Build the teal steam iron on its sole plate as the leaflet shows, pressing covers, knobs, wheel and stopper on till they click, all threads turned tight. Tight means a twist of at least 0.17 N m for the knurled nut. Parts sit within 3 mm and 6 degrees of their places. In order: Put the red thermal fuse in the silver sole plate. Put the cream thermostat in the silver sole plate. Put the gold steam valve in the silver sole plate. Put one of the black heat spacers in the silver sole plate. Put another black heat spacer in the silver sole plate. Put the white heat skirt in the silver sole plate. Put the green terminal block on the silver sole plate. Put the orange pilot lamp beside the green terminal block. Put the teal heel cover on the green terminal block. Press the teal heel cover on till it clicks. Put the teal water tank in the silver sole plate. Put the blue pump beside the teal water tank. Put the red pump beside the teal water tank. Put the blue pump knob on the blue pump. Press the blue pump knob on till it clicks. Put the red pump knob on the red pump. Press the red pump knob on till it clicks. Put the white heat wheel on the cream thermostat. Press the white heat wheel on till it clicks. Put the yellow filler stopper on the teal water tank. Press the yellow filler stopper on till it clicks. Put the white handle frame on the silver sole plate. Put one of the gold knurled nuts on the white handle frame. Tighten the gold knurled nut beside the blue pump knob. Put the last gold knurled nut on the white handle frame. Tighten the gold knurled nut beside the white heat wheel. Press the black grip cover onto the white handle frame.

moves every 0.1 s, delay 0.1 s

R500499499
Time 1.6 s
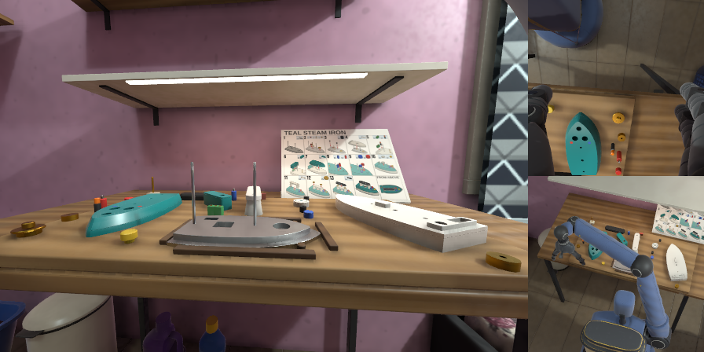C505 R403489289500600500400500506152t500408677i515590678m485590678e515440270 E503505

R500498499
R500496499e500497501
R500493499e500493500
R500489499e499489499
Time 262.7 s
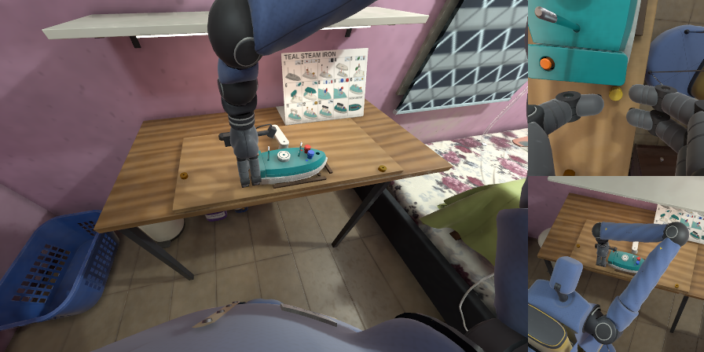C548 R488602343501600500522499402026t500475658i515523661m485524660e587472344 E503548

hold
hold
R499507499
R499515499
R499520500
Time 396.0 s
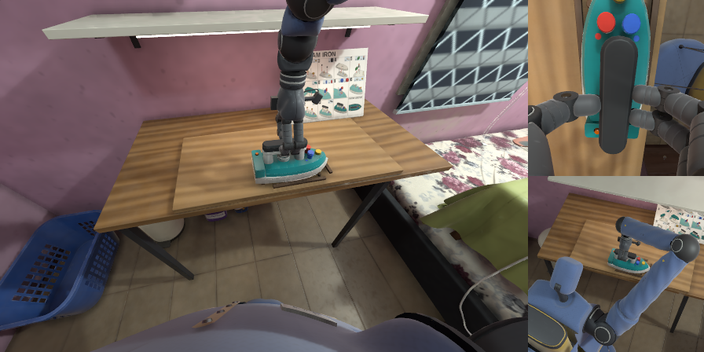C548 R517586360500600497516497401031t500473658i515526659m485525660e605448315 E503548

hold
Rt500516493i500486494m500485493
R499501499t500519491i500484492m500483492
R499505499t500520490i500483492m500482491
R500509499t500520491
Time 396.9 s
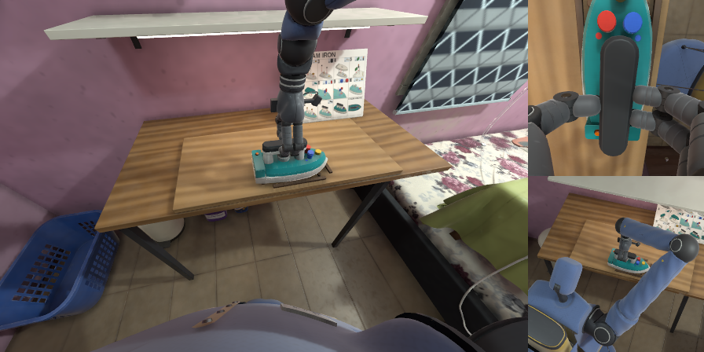C548 R516587361500600499516499401030t500473656i515525657m485525658e605449316 E503548

Re499508510
hold
R500509499
R500504498
R500500498
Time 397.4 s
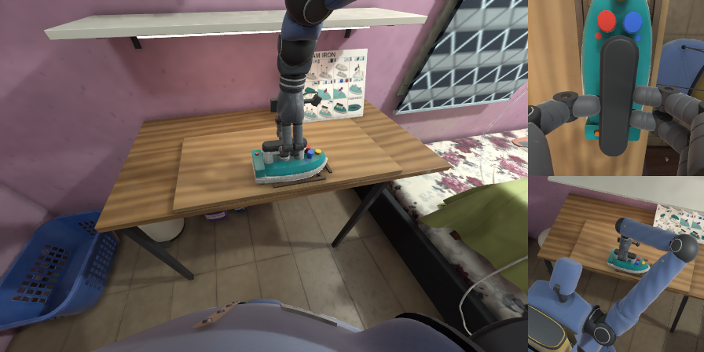C548 R516587361500600498516499401030t500473656i515525657m485525658e605449316 E503548

R500497498
R500495499
R500495499t500520490
hold
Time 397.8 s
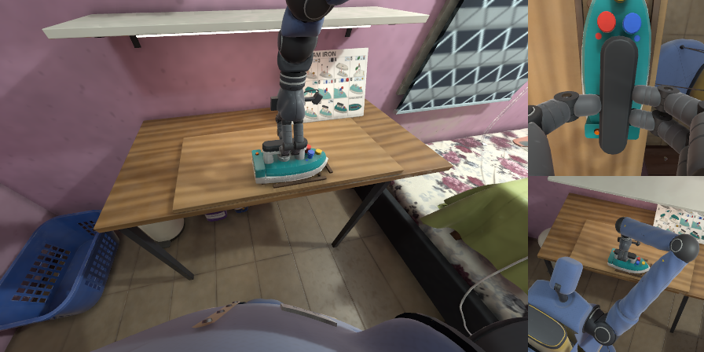C548 R517586360500600498516498401030t500473658i515525659m485525660e605448315 E503548

hold
R499496499
Rt500511495i500491496m500490496
Rt500500499i500499500m500499500
Rt500498500i500501500m500501500
Rt500498500i500502500m500502500
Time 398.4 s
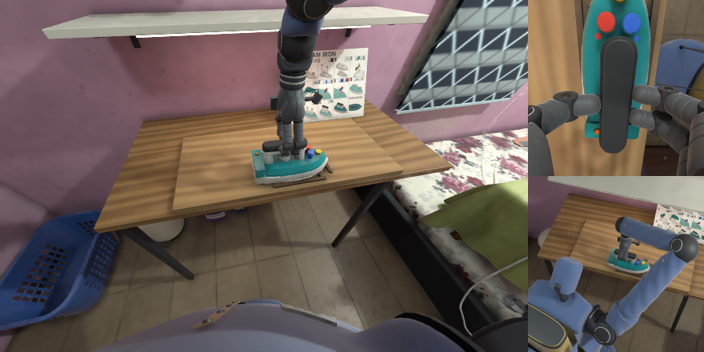C548 R517586360500600497516497401033t500471658i515527660m485526661e605448315 E503548

Rt500497499i500503499m500503499
Rt500497500i500504499m500504499
R499499499i500503500
hold
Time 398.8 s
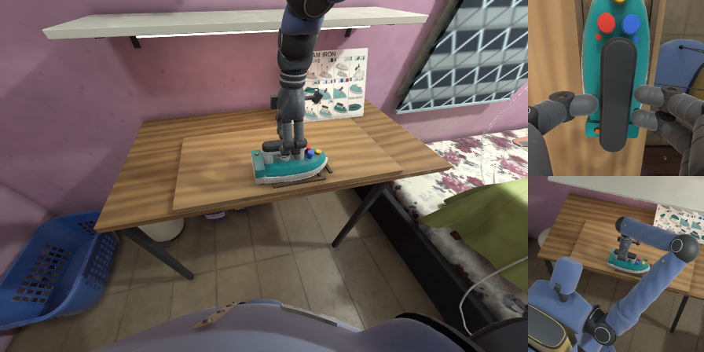C548 R517586360500600497516497401040t500468658i515530659m485530660e605448315 E503548

hold
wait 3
R499487499e501495493
R499473498e503489485
R498462495i500501500e504486479
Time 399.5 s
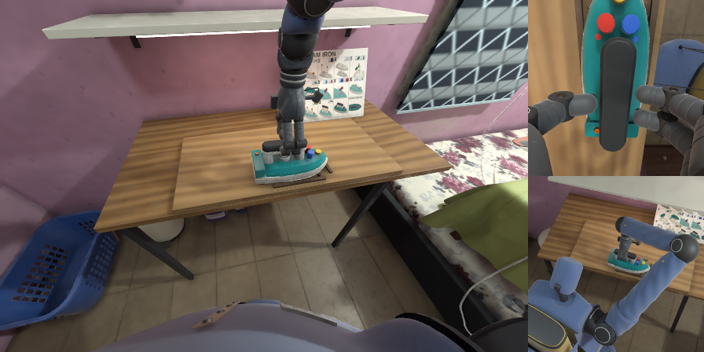C548 R517582360500600497516497401041t500468658i515531660m485531660e606446311 E503548

R498460491e504485476
R497459487e508489479
R497461484e514498487
R497469486e513501492
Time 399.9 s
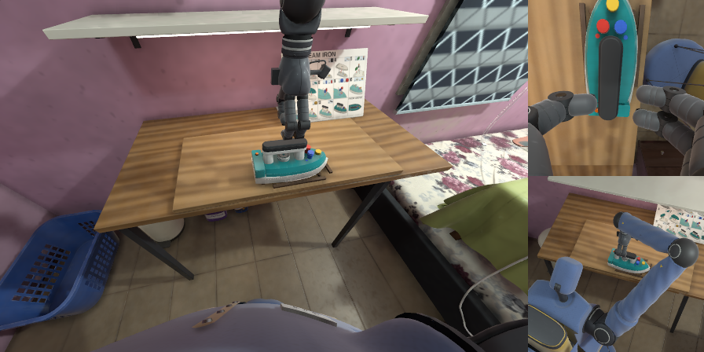C548 R516566356500600498516498401041t500467658i515531660m485531660e609441302 E503548

R498479490
R498489494
R498496497
hold
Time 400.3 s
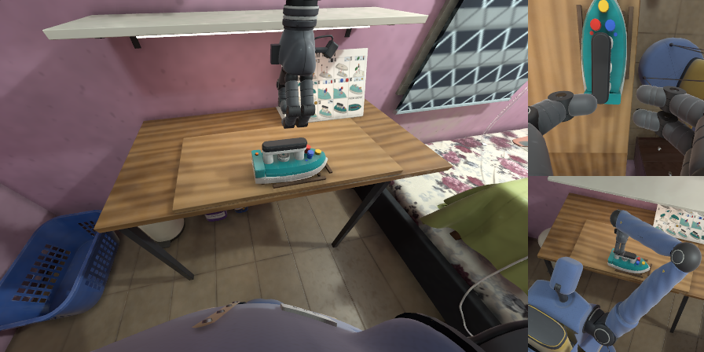C548 R515558353500600498516498401041t500467658i515531660m485531660e610440300 E503548

hold
hold
hold
hold
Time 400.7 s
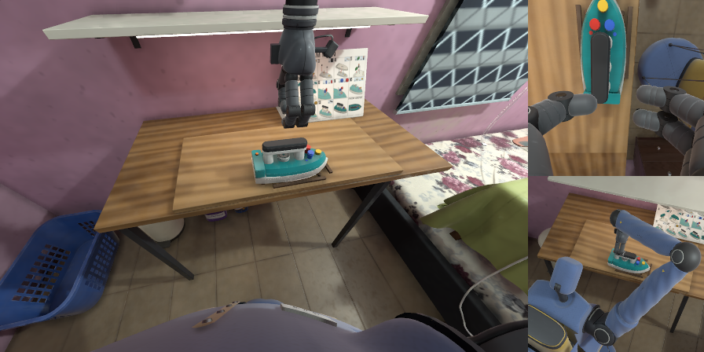C548 R515558353500600497516497401041t500467658i515531660m485531660e610440300 E503548

hold
hold
hold
hold
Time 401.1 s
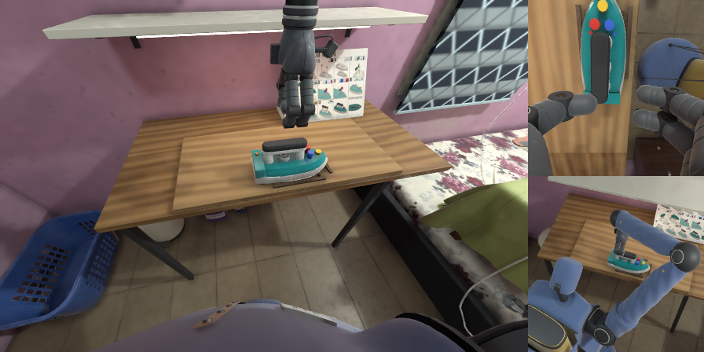C548 R515558353500600497516497401041t500467658i515531660m485531660e610440300 E503548

hold
hold
hold
hold
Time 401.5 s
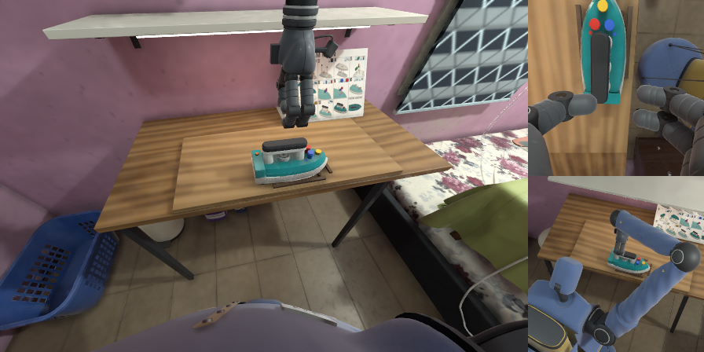C548 R515558353500600497516497401041t500467658i515531660m485531660e610440300 E503548

done
